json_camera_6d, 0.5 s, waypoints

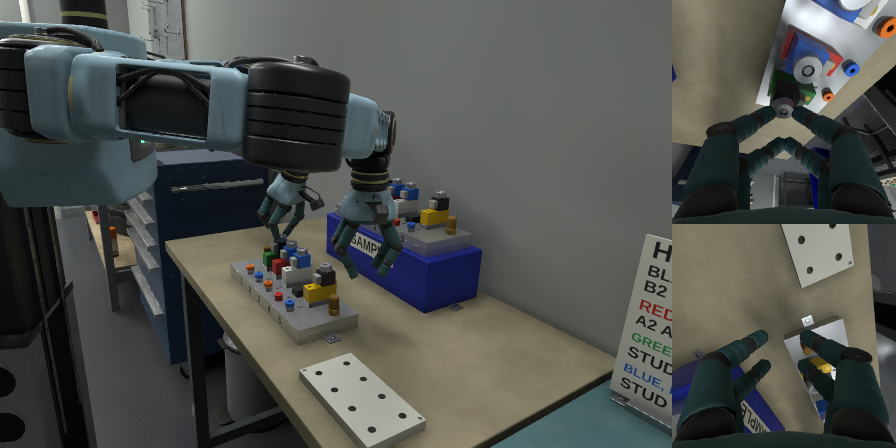R 49 70 772, -3 95 30, -99 3 -17, 32, tips 19 -24 131, 19 24 131, -19 24 131, -19 -23 131. L -133 9 1022, -33 81 49, -59 22 -77, 15, tips 19 15 130, 19 -16 131, -19 -5 127, -19 6 127. Base. Camera 1288, 2 -95 -30
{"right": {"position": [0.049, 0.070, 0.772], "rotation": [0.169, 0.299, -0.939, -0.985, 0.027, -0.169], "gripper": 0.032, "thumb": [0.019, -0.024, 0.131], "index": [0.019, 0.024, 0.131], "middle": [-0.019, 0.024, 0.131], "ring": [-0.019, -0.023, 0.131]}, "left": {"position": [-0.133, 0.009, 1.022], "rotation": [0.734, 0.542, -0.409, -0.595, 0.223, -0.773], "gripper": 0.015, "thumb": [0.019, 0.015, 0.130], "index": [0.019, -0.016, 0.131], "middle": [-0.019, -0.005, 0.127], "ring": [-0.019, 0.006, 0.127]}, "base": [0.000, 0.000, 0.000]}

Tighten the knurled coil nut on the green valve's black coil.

{"right": {"position": [0.050, 0.070, 0.772], "rotation": [0.169, 0.298, -0.939, -0.985, 0.026, -0.169], "gripper": 0.032, "thumb": [0.019, -0.024, 0.131], "index": [0.019, 0.024, 0.131], "middle": [-0.019, 0.024, 0.131], "ring": [-0.019, -0.024, 0.130]}, "left": {"position": [-0.123, 0.008, 1.027], "rotation": [0.177, 0.632, -0.755, -0.979, 0.035, -0.200], "gripper": 0.000, "thumb": [0.019, -0.008, 0.119], "index": [0.019, 0.018, 0.111], "middle": [-0.019, 0.016, 0.113], "ring": [-0.019, -0.016, 0.113]}, "base": [0.000, 0.000, 0.000]}
